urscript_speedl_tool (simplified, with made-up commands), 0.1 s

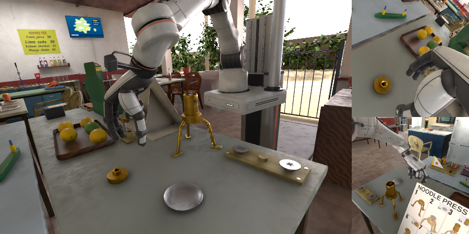R -153 198 480, 1 100 1, -80 0 60, 79, tips 21 16 177, 34 116 178, 9 117 178, -14 57 94, -30 56 84. Base. Camera 1115, -3 30 95, 100 9 0

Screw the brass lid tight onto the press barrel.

speedl(in_tool([0.145, 0.048, 0.156, 0.00, 0.00, 0.00]), a=5)
rq_move(108)
set_thumb([0.000, 0.000, 0.000])
set_index([0.000, 0.000, 0.000])
set_middle([0.000, 0.000, 0.000])
set_ring([0.000, 0.000, 0.000])
set_little([0.000, 0.000, 0.000])
set_base([0.000, 0.000, 0.00])
